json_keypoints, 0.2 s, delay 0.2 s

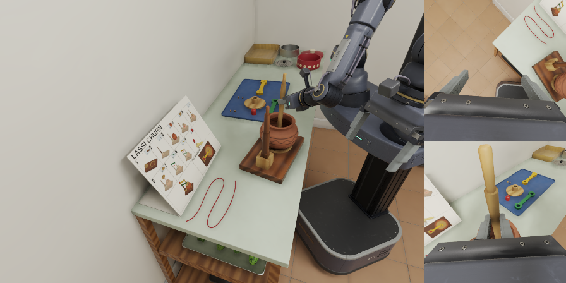R 392 -143 261, 15 -85 -50, -99 -17 0, 17. L 447 310 384, 34 0 -94, 0 -100 0, 110. Base. Camera 889 613 781, -19 -76 -63, -95 31 -9
{"right": {"points": [374.2, -40.3, 321.0, 410.1, -139.7, 261.2, 373.3, -146.0, 261.3]}, "left": {"points": [405.7, 309.4, 496.2, 447.0, 244.6, 383.4, 447.1, 374.6, 383.6]}, "base": [0.0, 0.0, 0.000]}

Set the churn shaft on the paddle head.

{"right": {"points": [373.7, -40.9, 286.6, 401.1, -141.5, 226.3, 381.4, -144.9, 226.4]}, "left": {"points": [405.4, 309.0, 496.3, 446.7, 244.2, 383.5, 446.9, 374.2, 383.8]}, "base": [0.1, 0.0, 0.000]}
